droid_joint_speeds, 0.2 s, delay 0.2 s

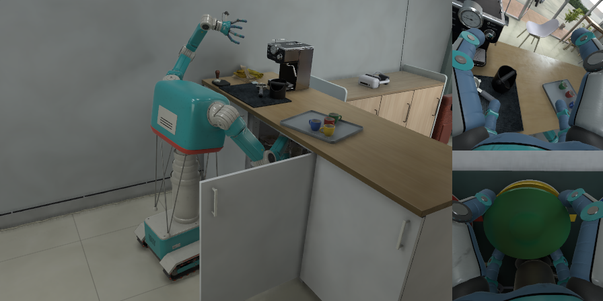R joints 38 25 -21 82 33 -100 -10, 508 -258 513, 0 0 -100, 80 60 0, 92, tips 0 -53 123, 52 0 123, 0 52 123, -53 0 123. L joints 109 65 -27 106 -104 81 28, 491 164 1247, 84 -48 -24, 10 -31 95, 120, tips 0 67 123, 66 0 123, 0 -66 123, -67 0 123. Torso joints 226. Base. Camera -1003 -1701 1618, 54 72 -43, 81 -59 3

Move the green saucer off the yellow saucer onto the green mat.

[-0.13, 0.23, 0.14, 0.14, 0.13, -0.03, -0.14, 0.39, 0.000, 0.000, 0.000, 0.000, 0.000, 0.000, 0.000, 0.000, 0.000, 0.000, 0.000, 0.000, 0.00, 0.00, 0.00, 0.00, 0.00, 0.00, 0.00, 0.05, 0.000, 0.000, 0.000, 0.000, 0.000, 0.000, 0.000, 0.000, 0.000, 0.000, 0.000, 0.000, 0.000, 0.000, 0.000, 0.00]
